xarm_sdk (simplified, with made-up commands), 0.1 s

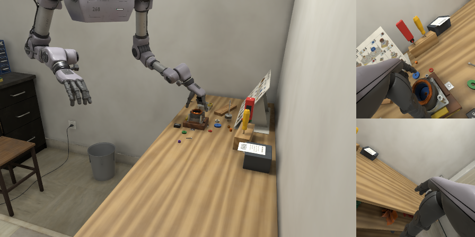R 323 -291 287, 35 -8 -93, 93 13 34, 96, tips 15 -12 123, 26 105 124, 5 106 125, -16 106 122, -40 102 103. L 343 364 106, 0 -1 -100, -88 -48 0, 71, tips 15 12 123, 26 -105 125, 5 -43 75, -11 -40 66, -27 -38 59. Base. Camera 1273 -666 658, -66 63 -41, 68 73 3
right.set_servo_cartesian([322.5, -291.2, 286.9, 160.2, 6.7, 95.6])
right.set_gripper_position(850)
right.move_thumb(15.0, -12.0, 123.1)
right.move_index(25.9, 105.4, 124.4)
right.move_middle(5.0, 106.3, 125.3)
right.move_ring(-16.1, 106.2, 121.7)
right.move_little(-39.7, 102.0, 103.2)
left.set_servo_cartesian([342.7, 363.5, 105.9, 179.9, -0.3, -61.3])
left.set_gripper_position(631)
left.move_thumb(14.7, 12.0, 122.9)
left.move_index(25.9, -105.0, 124.6)
left.move_middle(5.0, -43.4, 75.3)
left.move_ring(-11.3, -40.4, 66.1)
left.move_little(-27.1, -37.9, 59.2)
base.move(0.0, 0.0, 0.0)

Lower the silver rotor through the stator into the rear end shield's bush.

left.set_servo_cartesian([343.6, 365.4, 110.4, 180.1, -0.2, -60.6])
left.set_gripper_position(615)
left.move_thumb(14.8, 8.2, 124.1)
left.move_index(25.1, -103.5, 125.1)
left.move_middle(5.0, -43.0, 75.0)
left.move_ring(-11.4, -40.4, 66.2)
left.move_little(-27.1, -37.8, 59.3)
